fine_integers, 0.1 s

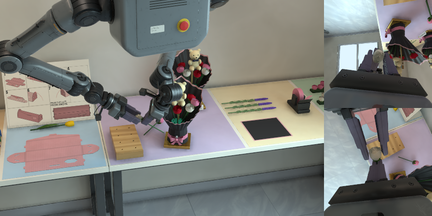R 108 4 205, 49 32 -81, 82 -48 30, 2. L 121 38 224, -23 -77 -59, 89 -42 19, 33. Base. Camera -1434 636 1227, 79 -36 -50, -41 -91 1
10846,382,20466,-25177,-15928,-9586,239,12133,3785,22370,20480,11688,-8643,3270,0,0,0

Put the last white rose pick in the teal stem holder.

10864,398,20479,-25175,-15925,-9587,1839,12124,3775,22379,20476,11689,-8645,2771,5,16,0
